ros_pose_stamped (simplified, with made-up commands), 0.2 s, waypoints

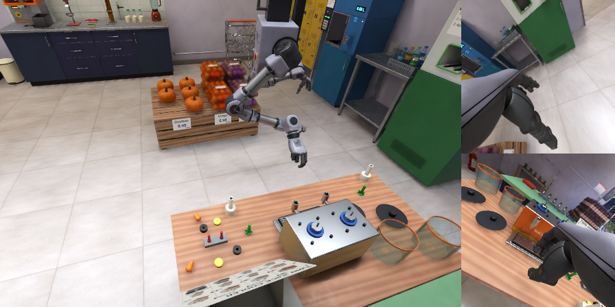R 160 -400 213, 6 -15 -99, 28 -95 17, 33, tips 15 23 124, 23 70 125, 5 71 125, -11 40 66, -27 38 59. L 340 340 292, 0 0 -100, -87 -50 0, 96, tips 15 12 123, 26 -105 124, 5 -106 125, -16 -106 122, -40 -102 103. Base. Camera -224 -1327 1038, 1 77 -64, 100 1 3
right_pose: {position: {x: 0.1603, y: -0.3998, z: 0.2126}, orientation: {x: 0.986, y: 0.144, z: 0.021, w: 0.081}}
right_gripper: {position: 0.0325}
right_thumb: {thumb_x: 0.0147, thumb_y: 0.0231, thumb_z: 0.1242}
right_index: {index_x: 0.0226, index_y: 0.0705, index_z: 0.1253}
right_middle: {middle_x: 0.0050, middle_y: 0.0708, middle_z: 0.1248}
right_ring: {ring_x: -0.0113, ring_y: 0.0401, ring_z: 0.0660}
right_little: {little_x: -0.0271, little_y: 0.0378, little_z: 0.0590}
left_pose: {position: {x: 0.3397, y: 0.3402, z: 0.2924}, orientation: {x: -0.866, y: 0.501, z: -0.001, w: 0.001}}
left_gripper: {position: 0.0960}
left_thumb: {thumb_x: 0.0150, thumb_y: 0.0120, thumb_z: 0.1231}
left_index: {index_x: 0.0259, index_y: -0.1054, index_z: 0.1244}
left_middle: {middle_x: 0.0050, middle_y: -0.1062, middle_z: 0.1253}
left_ring: {ring_x: -0.0161, ring_y: -0.1063, ring_z: 0.1217}
left_little: {little_x: -0.0397, little_y: -0.1020, little_z: 0.1032}
base: {forward: 0.0000, left: 0.0000, turn_left: 0.000}

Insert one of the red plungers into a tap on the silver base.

right_pose: {position: {x: 0.1603, y: -0.3999, z: 0.2124}, orientation: {x: 0.986, y: 0.144, z: 0.021, w: 0.081}}
right_gripper: {position: 0.0321}
right_thumb: {thumb_x: 0.0149, thumb_y: 0.0235, thumb_z: 0.1242}
right_index: {index_x: 0.0225, index_y: 0.0706, index_z: 0.1253}
right_middle: {middle_x: 0.0050, middle_y: 0.0705, middle_z: 0.1245}
right_ring: {ring_x: -0.0115, ring_y: 0.0403, ring_z: 0.0663}
right_little: {little_x: -0.0274, little_y: 0.0378, little_z: 0.0591}
left_pose: {position: {x: 0.3396, y: 0.3400, z: 0.2924}, orientation: {x: -0.866, y: 0.501, z: -0.001, w: 0.001}}
base: {forward: -0.0053, left: -0.0049, turn_left: 0.003}
